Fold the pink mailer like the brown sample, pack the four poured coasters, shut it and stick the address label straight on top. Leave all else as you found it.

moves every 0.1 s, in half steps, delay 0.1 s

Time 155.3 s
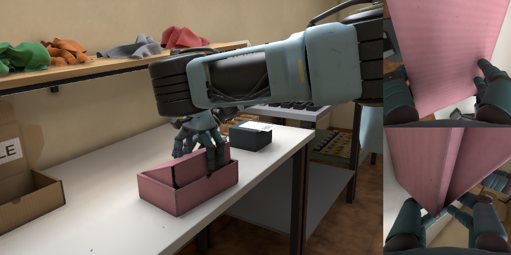C518 R487596484433559456472424441000t519492629i519506626m481508627r481492627e593536493 L502586458499600501429498570098t518559631i519445631m481444631r481559630e496524382

R529468553498510506500t500497501i500506503m500505502r500495502 L520470478490502489500t500494502r500494502
R562450572494532513500t500497501i500504502m500503502r500497502 L542460457t500493502i500502501m500505501r500493502
R595440571489554520500t500495501i500505502m500504502r500496502e652474561 L557456441493500494500i500501500
R625436552485566525500t500495501m500504501r500496501e687462553 L563458434m500503500r500494501
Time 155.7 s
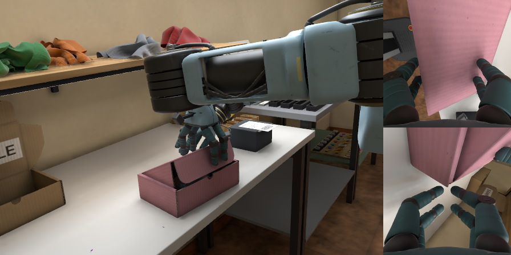C518 R492592493427556461469422445012t519486630i519514630m481515630r481486630e599534496 L505582455503600498430503571095t518557631i519446632m481446632r481557632e495521381

R644438528482572528500 L555470442i500499499m500501500
R655446510482574528500t500499500m500501500 L540494457t500498500i500497499m500498500r500499500
R658460496480574528500 L524516471m500495499r500503499
R659480484480574530500t500501500i500499500r500501500 L515530481t500500499m500495499r500504499
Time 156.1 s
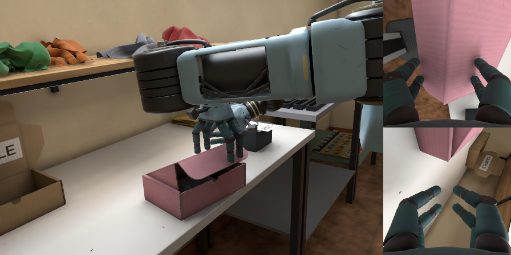C518 R513583499410542489464414465019t519482631i519517631m481518631r481482631e629527503 L513578447503600497430504571093t518554632i519445631m481447632r481553632e491520375

R659500478480574530500m500499500 L512538487r500504499
R659510478482576530500 L509542488t501500500i500499500r500503499
R658518490481580532500t500501500m500499500 L506542491
R653526507481586534500 L504540493r500502500
